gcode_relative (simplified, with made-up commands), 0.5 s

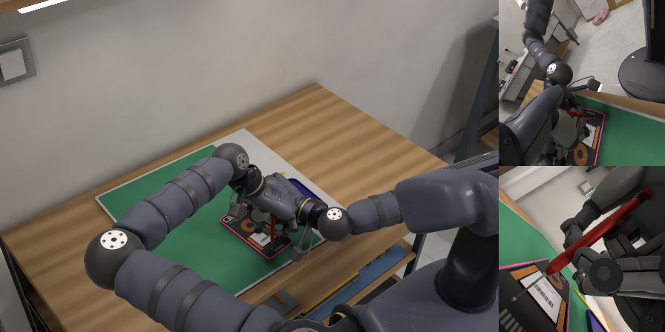R 608 68 836, 73 24 -64, 46 51 73, 0, tips 35 65 102, 20 42 63, 5 40 64, -10 38 59, -22 37 55. L 473 73 853, 8 2 -100, 40 91 5, 0, tips 17 -34 107, 19 -53 108, 7 -45 63, -10 -43 56, -22 -42 51. Base. Camera -283 470 1796, 69 -31 -66, -39 -92 2

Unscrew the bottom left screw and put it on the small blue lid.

T2 G91 G1 X-0.2 Y-0.2 Z-1.8 A0.0 B0.0 C0.0 S0.0
